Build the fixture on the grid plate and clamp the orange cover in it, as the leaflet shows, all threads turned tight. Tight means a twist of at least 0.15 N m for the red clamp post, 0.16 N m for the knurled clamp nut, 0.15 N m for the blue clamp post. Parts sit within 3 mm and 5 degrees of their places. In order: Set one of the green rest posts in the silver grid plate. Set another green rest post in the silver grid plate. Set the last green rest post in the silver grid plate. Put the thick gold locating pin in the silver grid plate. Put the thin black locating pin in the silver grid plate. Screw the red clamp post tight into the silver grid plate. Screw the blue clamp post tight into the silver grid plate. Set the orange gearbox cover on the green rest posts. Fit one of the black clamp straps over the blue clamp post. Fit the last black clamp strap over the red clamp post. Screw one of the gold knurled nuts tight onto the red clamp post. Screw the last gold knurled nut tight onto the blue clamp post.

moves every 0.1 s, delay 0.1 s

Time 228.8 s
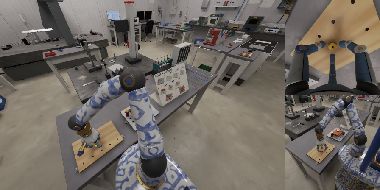C543 R424657312500600500417500555038t500472646i523513647m476514647e490547327

R501507500t500505500i495497499m505497499e497502502
Rt500504500i496498499m504497499e499500501
R500500500t500503498i493496497m506496497
Rt500512494i484491491m516491491
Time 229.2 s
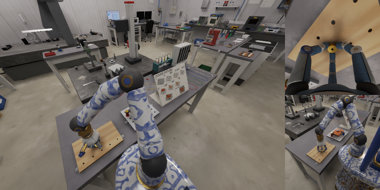C543 R424659312500600500417500555023t500480647i517509647m483510647e488549328

Rt500519490i475486484m525486484
R501497500t500520489i474486482m526485482
R505485503500498500500t500522488i472485480m527484481
R511473507500494500500i471485480
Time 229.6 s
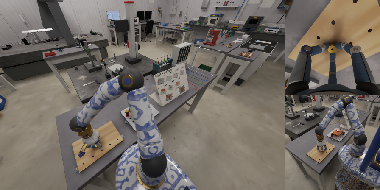C543 R425658312500600500417500555019t500482645i516508646m485509645e489548328

R525474516500482500500t500522488i471485479m527483480e540491499
R539482525500469500500i470485479e551497507
R547488530500457500500e560507515
R549491531500449500500e564517521
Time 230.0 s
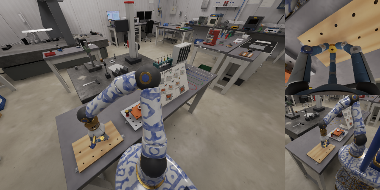C543 R437649320500600500403500526019t500482645i515508646m486509645e504545327

R548493531500445500500
R548493531500445500500
R549493531500444500500
R549493531501444500500
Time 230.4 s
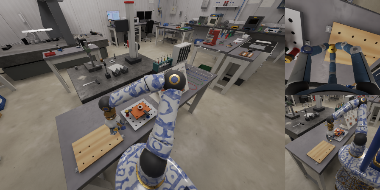C543 R457645333499600500413499451019t500482645i515508646m485509645e531554335

R548493531501444500500
R548493531501445499500e552546499
R548493531501445499500e547547496
R548493531501444500500
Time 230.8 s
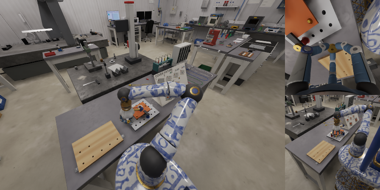C543 R477642345499600500474499403019t500482645i515508646m485509645e556572336

R548493532501444500500i471486480m526482481
R548494532502445499500
R548495531502448499500e524520480
R546498529501454499500e520514480
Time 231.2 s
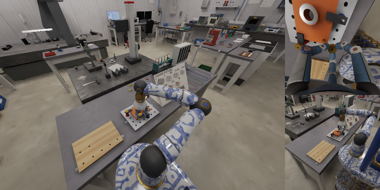C543 R498640358499600500551500414019t500482645i515508646m485509645e572591331

R533508522501468499500e513517489
R519517514501482499500e508520496
R508514506501492499500
hold
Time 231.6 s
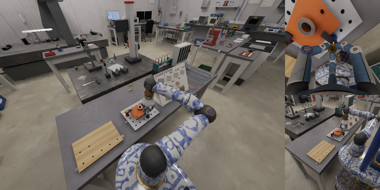C543 R510643366499600500580500440019t500482645i515508646m485509645e579598325

hold
hold
R500501500500500499500
R500502500500500498500
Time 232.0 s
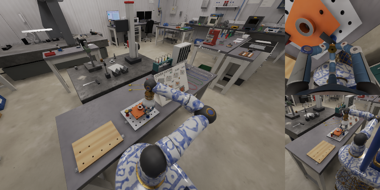C543 R510644366500600500581500441019t500482645i515508646m485509645e579599325

R500505500
R500507500
R500508500
R500506500
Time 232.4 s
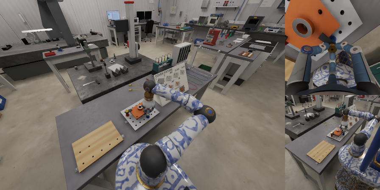C543 R511646366502600500581499441019t500482645i515508646m485509645e579599325

R500503500500503500500
R500502500500507500500
R500502500500515500500
R500502500501525500500e502497497
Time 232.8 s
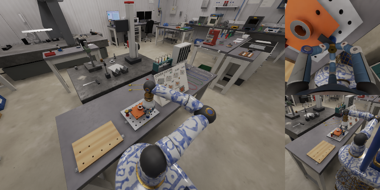C543 R511647366502600500577499436019t500482645i515508646m485509645e579599325

R500502500501539500500
R500502500500550501500
R500502500500555501500e499484494
R500502500500556500500
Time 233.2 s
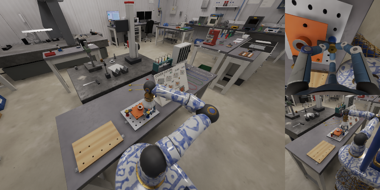C543 R511647366501600501528500404019t500482645i515508646m485509645e579594324

R500502500500557500500e498482494
R500502500500557500500
R500502500500557500500e497481493
R500502500500556500500
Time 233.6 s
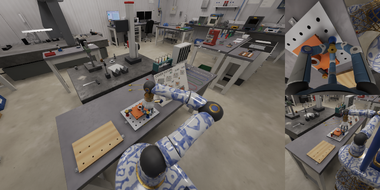C543 R511647366502600500450501413019t500482645i515508646m485509645e578587321

R500502500500556501500e495481493
R500503500500556500500
R501503500500557500500e494480492
R501503500500557500500
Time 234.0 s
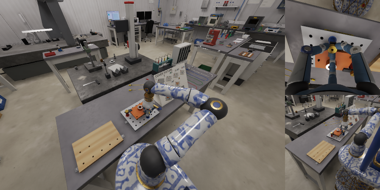C543 R510647366501600500403502475019t500482645i515508645m485509645e575578318

R501503500500557500500e491479492
R500503500500557500500
R501503499500556500500e488477492
R501503499500557500500
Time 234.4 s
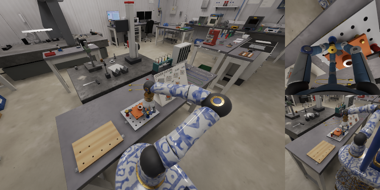C543 R510647366501600500415501553019t500482645i515508645m485509645e571568315

R501503499500557500500e484477492
R501503499500558500500
R501503499500557500500e480477492
R501503499500556500500
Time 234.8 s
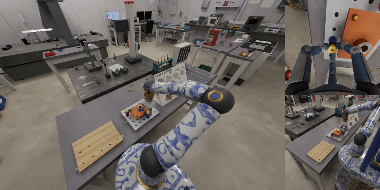C543 R510647366501600500480500598019t500483645i515508645m485509645e564558311

R501503499500557500500e477478493
R501503499500557500500
R501503499500557500500e474480494
R501503499500557500500
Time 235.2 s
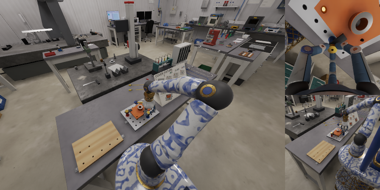C543 R511647366501600500556499583019t500482645i515508645m485509645e555549308

R501503499500557500500e472483495
R501503499501557500500
R501503499501557500500e473487496
R501503499500556500500
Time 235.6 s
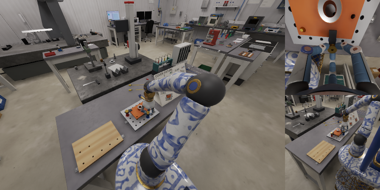C543 R511647366501600501599499516019t500482645i515508645m485509645e543541305

R501504500500557500500e476491499
R501503500500557500500e478493500
R501503499500557500500t500523487i470486480m528483480
R501504500500553500500e474494500
